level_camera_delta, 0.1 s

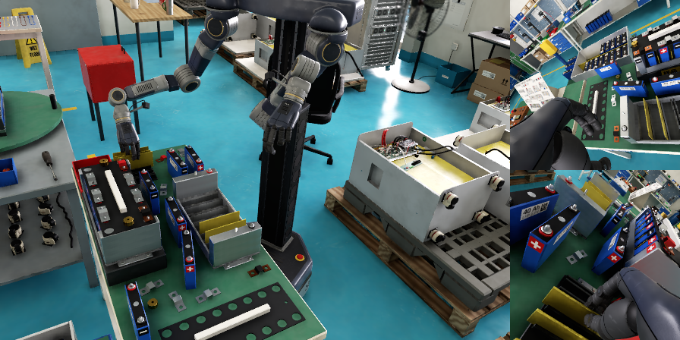R -432 880 1393, 1 100 1, 47 0 -88, 0, tips 15 39 125, 24 52 126, 6 53 126, -10 41 61, -21 40 55. L 95 607 1058, 0 100 0, 53 0 85, 40, tips 15 -19 124, 24 -74 126, 6 -74 125, -10 -40 66, -21 -39 59. Base. Camera 962, 3 55 83, 100 -6 0

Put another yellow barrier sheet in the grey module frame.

R500482500t501509497i498495497m500496498r500501497l500500498 L500500500500500500501t500500500i500500499m500500501r500500500l500500500 B500500500
